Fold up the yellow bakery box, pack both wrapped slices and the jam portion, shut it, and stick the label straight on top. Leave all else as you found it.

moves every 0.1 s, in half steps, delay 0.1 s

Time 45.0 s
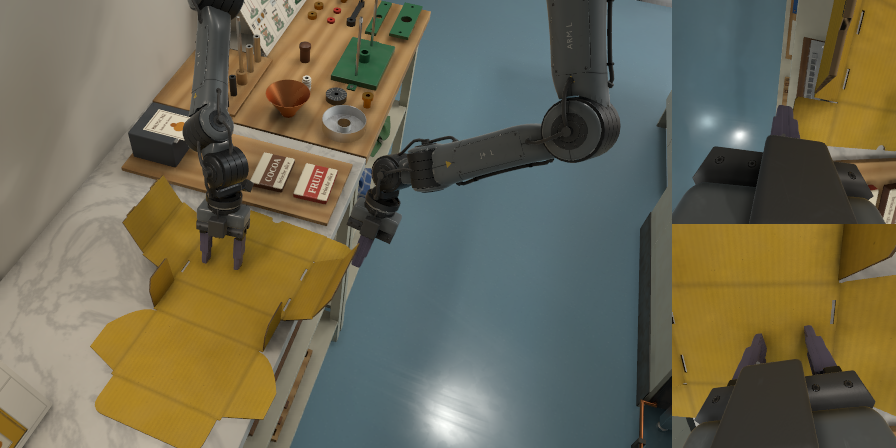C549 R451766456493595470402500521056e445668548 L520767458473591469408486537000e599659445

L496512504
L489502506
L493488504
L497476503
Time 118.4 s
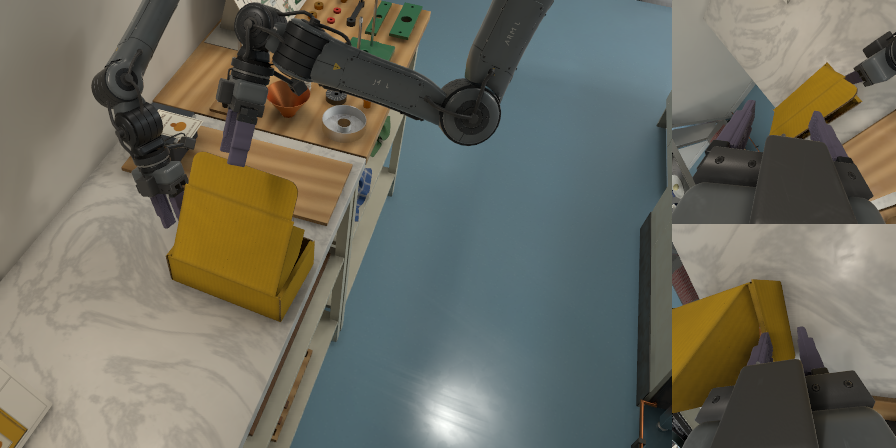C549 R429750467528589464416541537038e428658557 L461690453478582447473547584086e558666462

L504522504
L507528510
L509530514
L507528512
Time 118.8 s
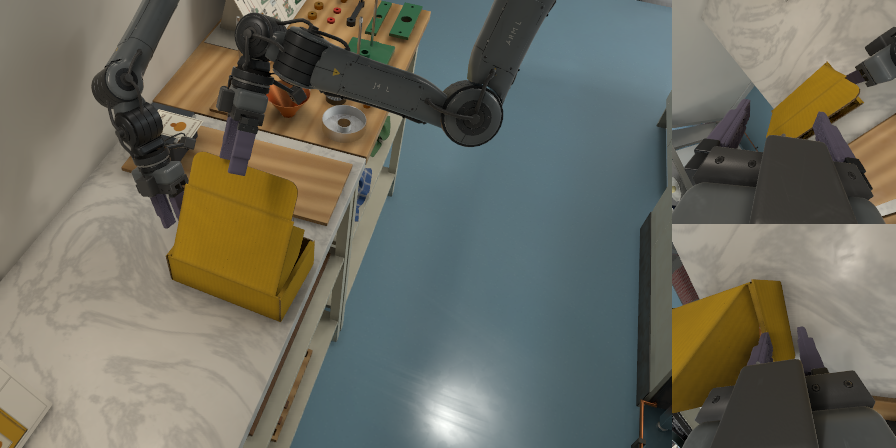C549 R429750467528589464416541537038e428658557 L461695454478582447473547584092e559666460

L506530514
L507536512
L509536514497498500500
L509538514496498502500
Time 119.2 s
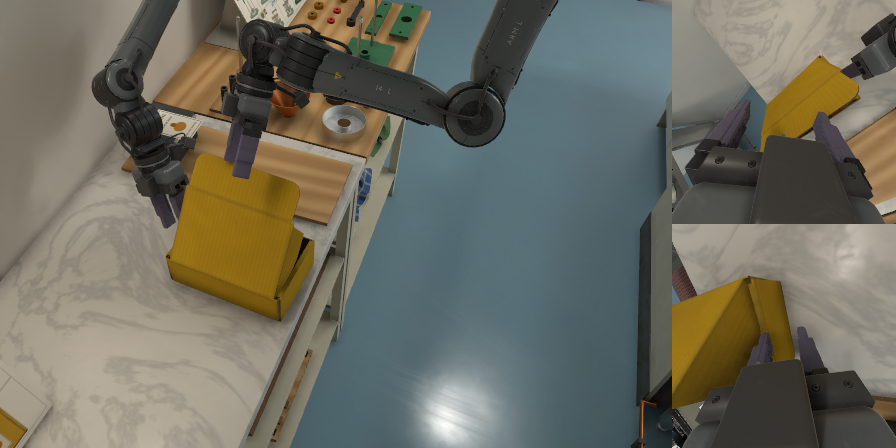C549 R429750467528589464417541537038e428658557 L463700457478582448473547584091e560666461

L507542512
L507546510
L506552505500498500500
L503550503504498498500
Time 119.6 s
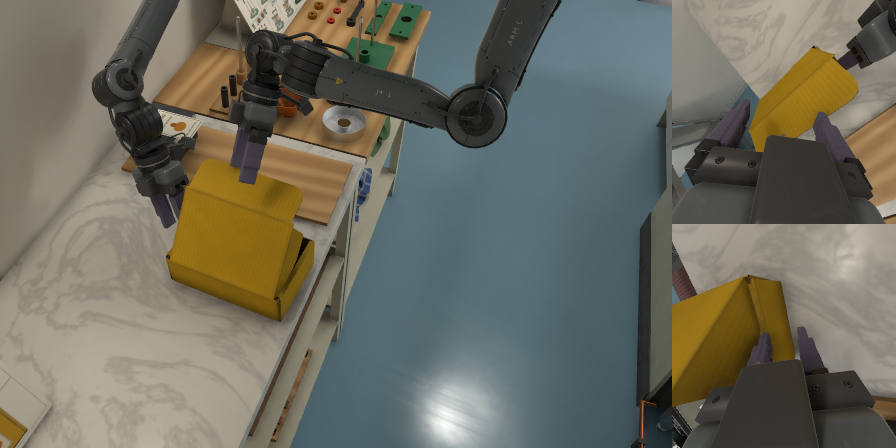C549 R429750467528589464417541537038e428658557 L464707460478582448474546585092e561666460

L503532503503498497500
hold
hold
hold
L498530496511500497500
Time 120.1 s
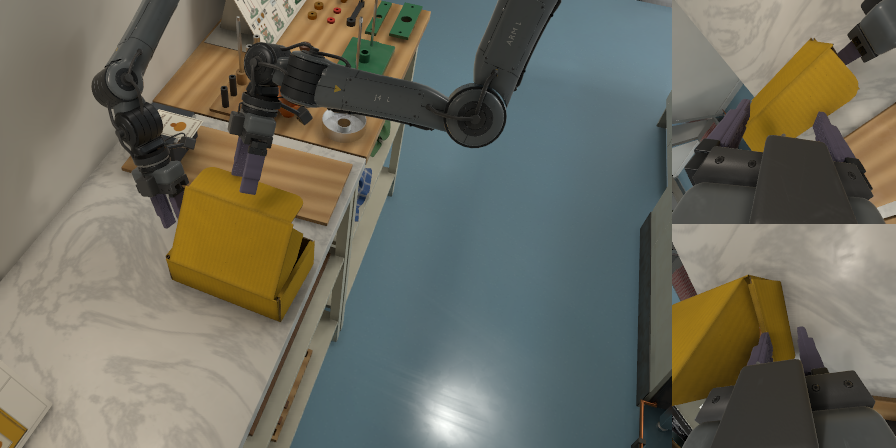C549 R429750467528589464417541537038e428658557 L464712461479584450474544586092e561667461

L495554490524500489500
L494554486528498488500
L495544485527498489500
L497538486527500489500
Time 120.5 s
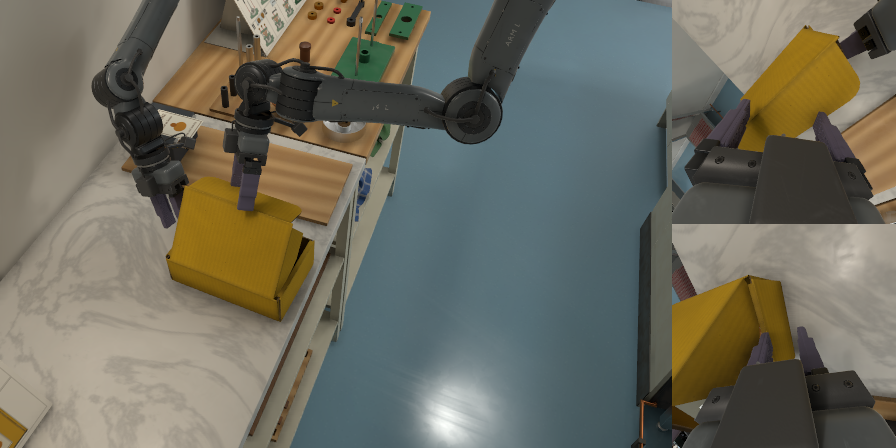C549 R429750467528589464416541537038e428658557 L463721458485592463476533592092e560670469

L500538492525500491500
L503544503521498492500
L506552511515498492500
L508550515500498500500
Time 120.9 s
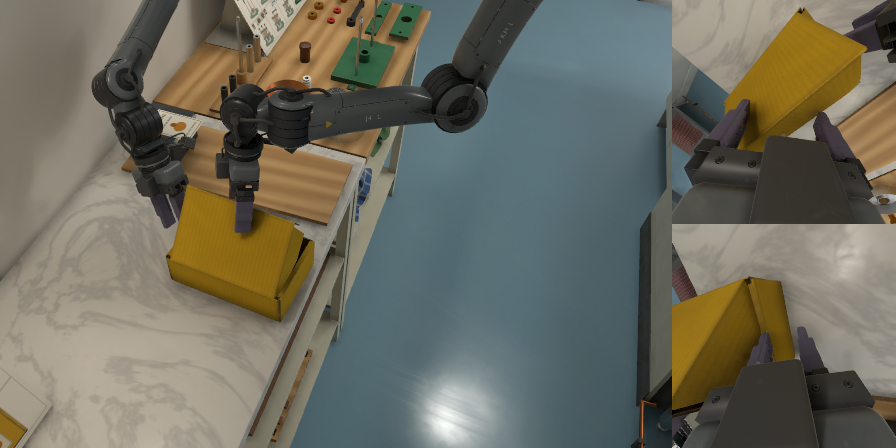C549 R429750467528589465416541537038e428658557 L462729456492598482478516596092e555671478

L509546514486498506500
L510540515480500509500
L510538512483500509500
L510532512490498505500
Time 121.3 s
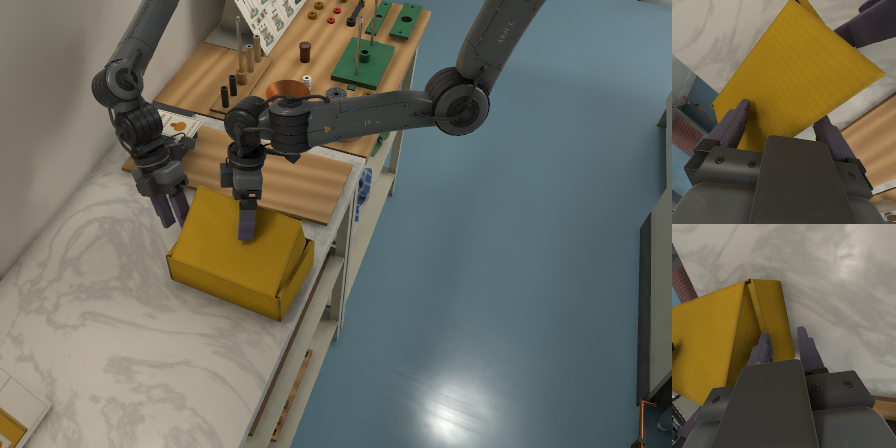C549 R429750467528589465416541537038e428658557 L463738459489596474478524595093e558671472

L510526515
L512522519511498497500
L514522524524498492500
L516528526528498491500e484506534
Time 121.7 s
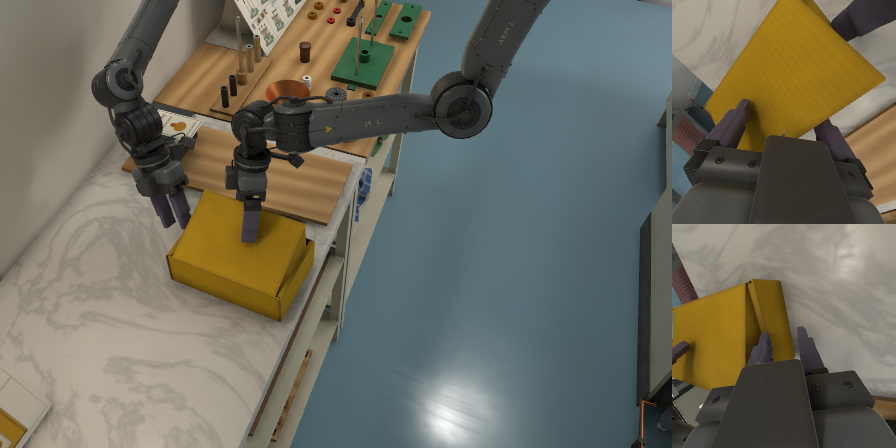C549 R429750467528589465416541537038e428658557 L464742461490596473478525594093e557671473

L516532526528498491500
L513530521527496492500
L509524517521498492500
L506516511513498495500
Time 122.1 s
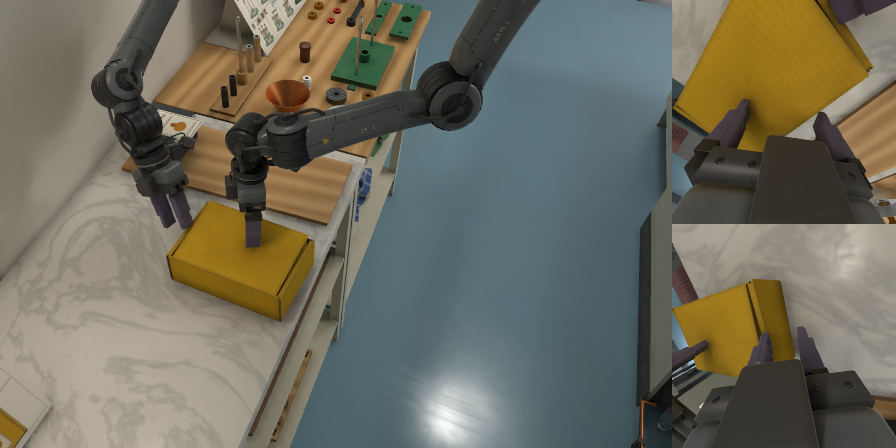C549 R429750467528589465416541537038e428658557 L465747464497600491479508597092e553671479

hold
hold
R505522510507494507514 L507486507501500501460
R500512500 L510468504501500501460
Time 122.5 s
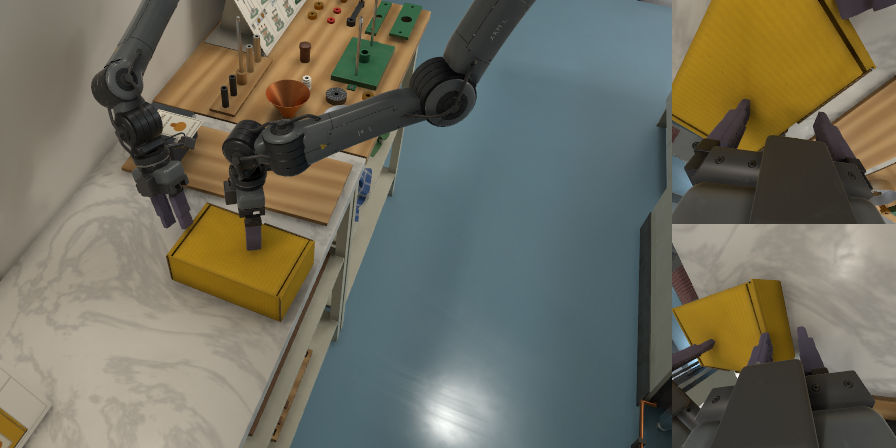C549 R429750467528589465416541537038e428658557 L465749465499600496479504598092e551670480

R497502494506496505500 L510450493500498500460
R497490492 L509442481500496503460
R493466493 L507450463496488510461
R485446505499502501500 L504468449493480516500
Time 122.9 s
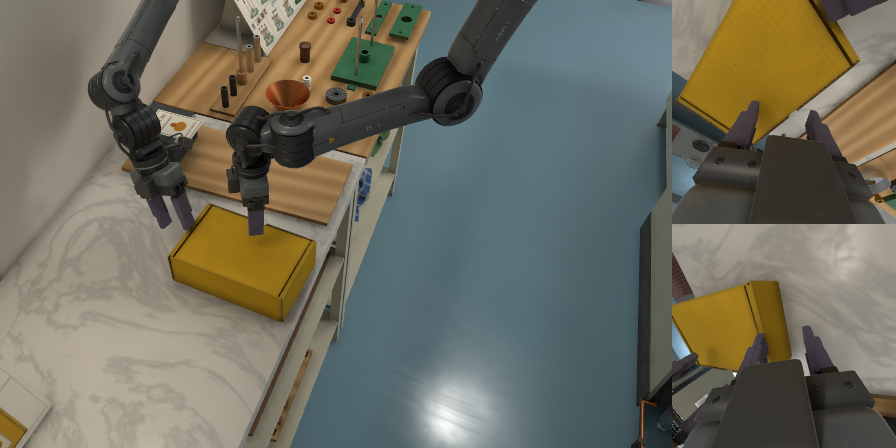C549 R429749466528591469415538535052e428657553 L468739463497600496478503597061e554673483

R485438519496510499500 L499478439494476521500
R493442531493520496500 L499482434492476523500
R503462541486534492500 L502484433492476523500
R510482545478548488500 L502482433492476523500
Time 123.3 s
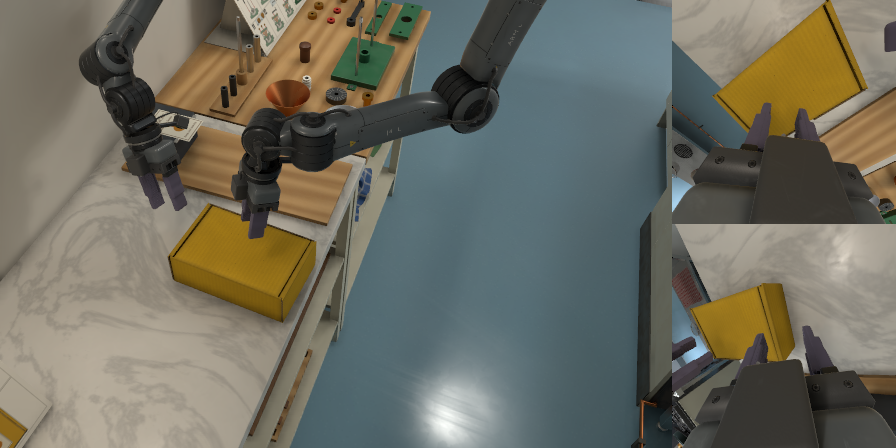C549 R426735470525589461420541543052e424655571 L468732448482598488459503591036e564675478

R516492553476554488500e526506636 L502482433491476522500
R515492555476556488500e535498632 L502484436492478520500
R512492555474554487500 L500490462496488513500
R512494558474554487500 L500498489499496504500
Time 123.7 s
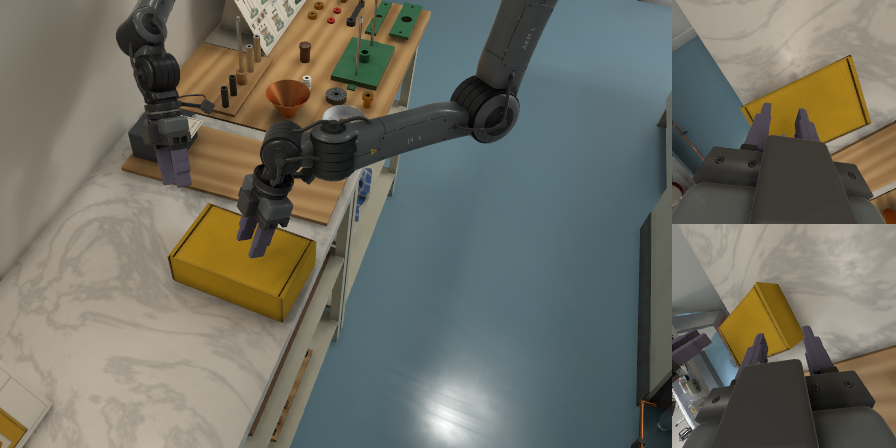C549 R429733482512578439446557562052e432656599 L468728435470593479444500583036e570674474

R512496560476556488500
R510494559476556488500
R510494559474556490500 L501500499
R511494562474556490500
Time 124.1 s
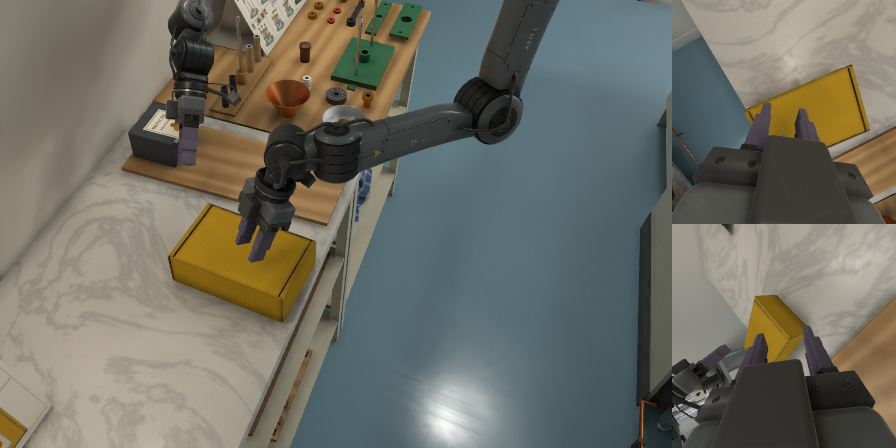C549 R432731493494567426475570567052e442655614 L468728434469593479443500582036e570674474

R509496563476556488500
R508496565477556489500e603506542
R509496566477556489500e607504532
R509496569477558489500e614504522
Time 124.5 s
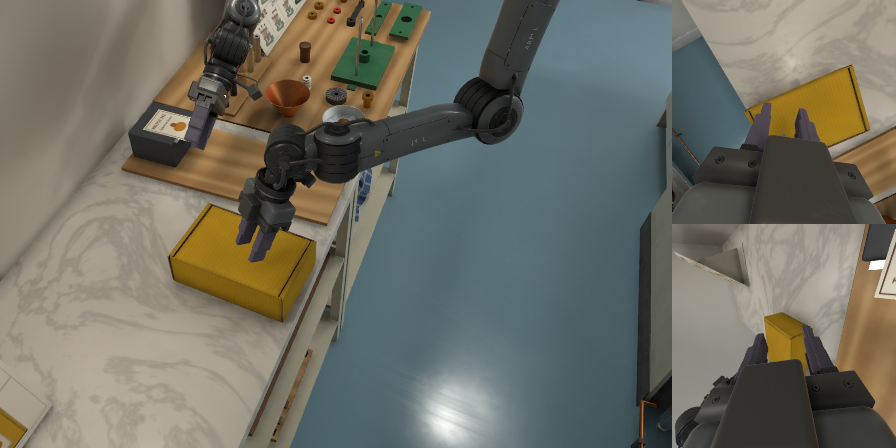C549 R434729508464554424512584553052e469656628 L468728434469593479443500582036e570674474

R511496568477558489500
R512496569477556489500
R512498569477556489500
R514498570477556489500 L500500500
